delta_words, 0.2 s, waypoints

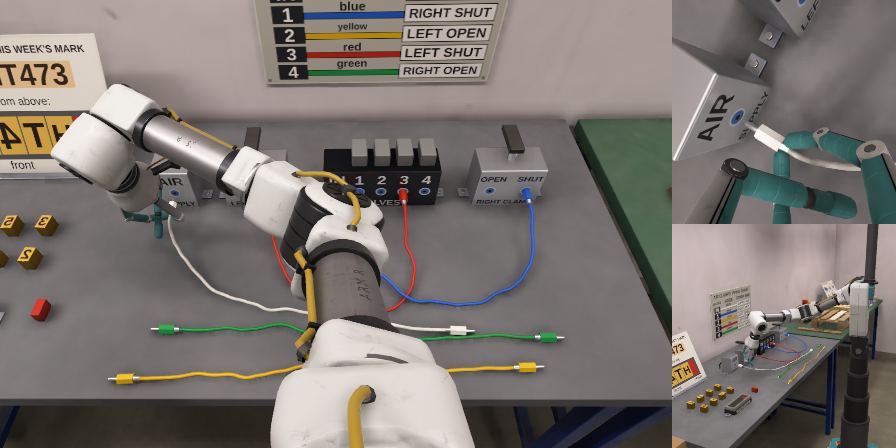R -339 696 591, 0 92 40, -1 40 -92, 34, tips 0 53 154, 9 2 199, -8 2 200. Base. Camera 1594, -1 78 63, 100 2 0

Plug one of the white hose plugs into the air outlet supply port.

R left 1 away 11 close 15t500500500i488499496m512499496 B500500500
